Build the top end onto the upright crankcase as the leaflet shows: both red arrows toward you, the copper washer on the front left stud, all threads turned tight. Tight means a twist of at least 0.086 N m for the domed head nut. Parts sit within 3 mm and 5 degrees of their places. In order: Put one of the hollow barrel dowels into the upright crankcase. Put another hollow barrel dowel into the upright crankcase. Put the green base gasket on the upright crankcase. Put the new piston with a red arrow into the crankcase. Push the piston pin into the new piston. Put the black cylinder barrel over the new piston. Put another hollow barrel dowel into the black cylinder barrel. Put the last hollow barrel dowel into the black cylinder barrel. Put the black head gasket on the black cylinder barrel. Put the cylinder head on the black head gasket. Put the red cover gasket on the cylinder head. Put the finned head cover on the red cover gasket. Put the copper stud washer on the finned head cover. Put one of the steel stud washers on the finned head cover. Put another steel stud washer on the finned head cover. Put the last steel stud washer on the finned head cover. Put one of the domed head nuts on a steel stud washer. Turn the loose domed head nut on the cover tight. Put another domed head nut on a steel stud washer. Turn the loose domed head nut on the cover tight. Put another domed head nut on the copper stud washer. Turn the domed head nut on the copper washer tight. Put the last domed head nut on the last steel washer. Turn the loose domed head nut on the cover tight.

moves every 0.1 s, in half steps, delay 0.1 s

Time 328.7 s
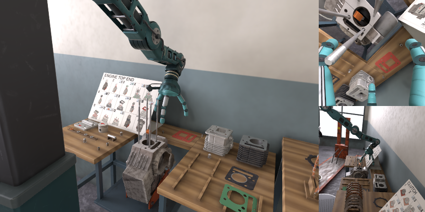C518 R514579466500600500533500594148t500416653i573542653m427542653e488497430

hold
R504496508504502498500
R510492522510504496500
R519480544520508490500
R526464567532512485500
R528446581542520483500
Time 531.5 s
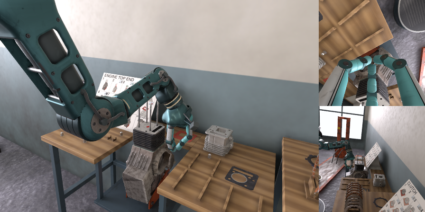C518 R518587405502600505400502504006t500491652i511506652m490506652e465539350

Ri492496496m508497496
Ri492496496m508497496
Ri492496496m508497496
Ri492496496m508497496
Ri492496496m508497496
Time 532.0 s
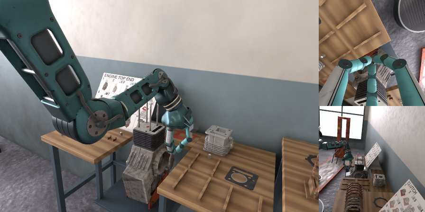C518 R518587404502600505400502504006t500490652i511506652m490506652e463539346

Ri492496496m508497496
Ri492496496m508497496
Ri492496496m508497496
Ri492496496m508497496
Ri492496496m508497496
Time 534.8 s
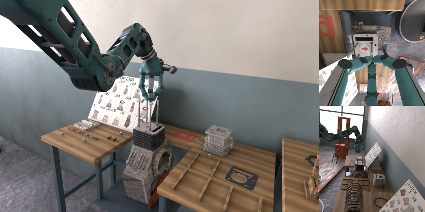C518 R494555443500600500414500450006t500490652i511506652m491505652e461520375

Ri492496496m508498496
Ri492496496m508498496
Ri492496496m508497496
Ri492496496m508498496
R502500500i492496496m508498496
R502504502i492496496m508498496
R502510504i492496496m508498496
R500516502i492496496m508498496
R500524500504500500500i492496496m508498496
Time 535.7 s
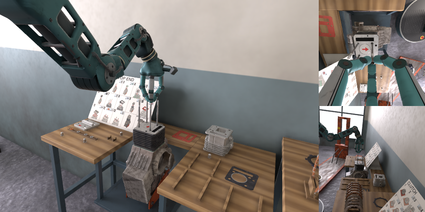C518 R495556443500600500414500450006t500490652i511506652m491505652e462520375

R500534498514500500500m508498496
R502546496528500499500m508498496
R502556494546500501500m508498496
R502564492558500501500i492496496m508498496
R502568492558500501500i492496496m508498496
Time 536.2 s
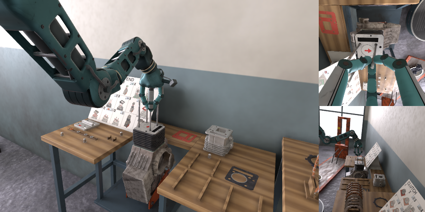C518 R495566443500598518414509450006t500491652i511506652m491505652e460530364

R500568494546500499500m509498496
R500566496528500499500i492496496m509497495
R498558500512500500500t500503498i494497497m508498496
R500540502t500503499i495498498m507498497
R498522502502500500500m507498497
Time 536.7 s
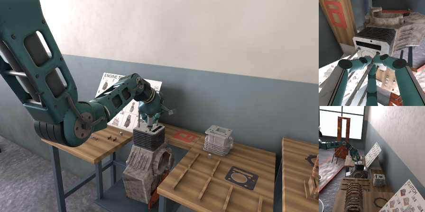C518 R495582443500587550414525456006t500490652i511506651m489506652e455540345

Rt500504498i494497498m508498496
R500504502i493497497m509497495
Ri494497498m508497496
R500500502i493497497m509497496
Rt500503499i496498499m506498498
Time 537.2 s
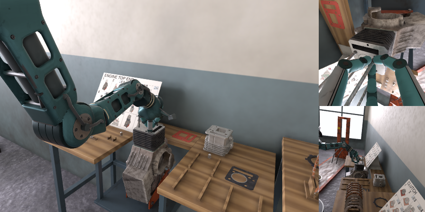C518 R495585443500586550414525456007t500490652i511506651m490506652e455541345

Rt500501500i499500500m501500500
Rt500499500i501500500m499500500
Rt500498499i501501499m499501499
Rt500497500i501501499m498501499
Rt500497500i502501499m497502499
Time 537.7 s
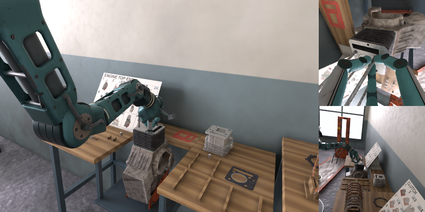C518 R495584443500586550414525456009t500489652i513507652m489507653e455541345

Rt500496500i503502500m497502500
hold
Rt500497500
Ri500500501
Ri499499501
Rt500499500
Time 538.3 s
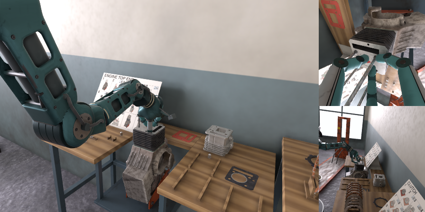C518 R495584443500586550414525456018t500483652i516509652m485508652e455541345

hold
hold
R500498492t500498501i501501500m498501501
R500494484
R501486470m498501500
R501474460t500499500
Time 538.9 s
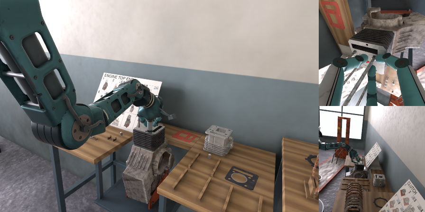C518 R495584441500586550414525456020t500481653i516509653m484509653e455541343

R501462450
R501452448
R499456458
R499466470
R500482486
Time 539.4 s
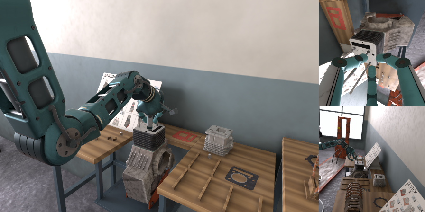C518 R495574430500586551414526457022t500480653i516509653m483510652e453544335

R500494496
hold
hold
Rt500497501i503502501m497502501
Rt500482505i517510505m484509505
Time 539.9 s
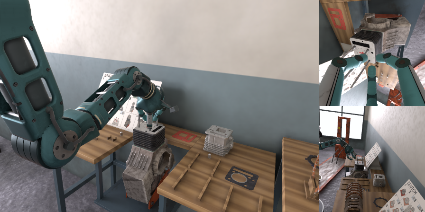C518 R495572428500586550414525456022t500480653i516509653m483510652e452544334

Rt500463505i537521505m464521505
Rt500450500i548528500m453527500
Rt500457496i540523495m459523496
Rt500472495m476514495
Rt500485496m490506496
